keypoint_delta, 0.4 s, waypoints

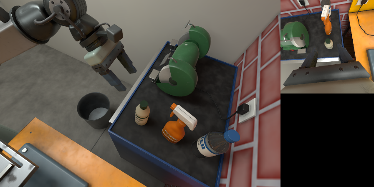R -24 325 257, 56 79 -24, -38 0 -92, 66. Camera 1488, 5 85 53, 100 -6 0

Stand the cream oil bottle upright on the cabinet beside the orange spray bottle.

done
